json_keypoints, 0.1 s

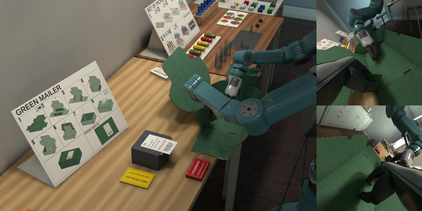R 445 0 869, 15 6 -99, 2 100 7, 29, tips 15 25 124, 21 68 126, 4 69 126. L 488 142 906, -12 -1 -99, -14 99 1, 0, tips 15 -40 124, 20 -52 124, 3 -53 125. Base. Camera 68 1526 1912, 35 -75 -55, -91 -42 0
{"right": {"points": [427.7, -7.2, 987.9, 444.8, -24.0, 867.8, 445.8, 24.9, 871.1], "thumb": [15.0, 24.7, 124.2], "index": [21.0, 68.3, 125.6], "middle": [4.2, 69.1, 125.5]}, "left": {"points": [502.9, 142.9, 1025.5, 487.0, 151.8, 906.4, 489.9, 132.0, 906.3], "thumb": [14.9, -39.8, 123.9], "index": [20.3, -52.3, 124.4], "middle": [3.2, -52.9, 124.8]}, "base": [0.0, 0.0, 0.000]}

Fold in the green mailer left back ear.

{"right": {"points": [427.7, -9.1, 982.3, 444.0, -27.2, 862.0, 445.1, 24.8, 865.6], "thumb": [16.5, 21.7, 125.5], "index": [21.0, 68.5, 125.6], "middle": [4.2, 69.3, 125.6]}, "left": {"points": [474.0, 137.4, 1014.5, 472.2, 148.3, 894.6, 476.7, 128.8, 894.4], "thumb": [17.3, -55.7, 117.8], "index": [20.2, -43.8, 121.1], "middle": [4.1, -46.5, 121.9]}}
